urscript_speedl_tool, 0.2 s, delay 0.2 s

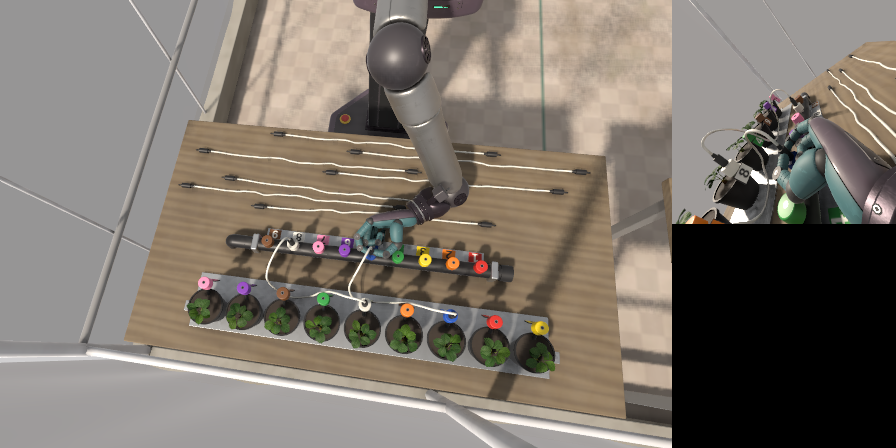R 18 841 198, -38 21 -90, -93 -4 38, 0, tips 21 40 102, 19 60 108, 6 46 62, -10 43 56, -22 42 50. Base. Camera 909, -7 95 32, 100 7 0

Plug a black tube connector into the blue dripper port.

speedl(in_tool([0.002, 0.001, 0.000, 0.00, 0.00, 0.00]), a=5)
rq_move(255)
set_thumb([-0.006, -0.036, 0.039])
set_index([-0.008, 0.029, 0.036])
set_middle([0.000, 0.000, 0.000])
set_ring([0.001, 0.004, -0.005])
set_little([0.000, 0.000, 0.000])
set_base([0.000, 0.000, 0.00])
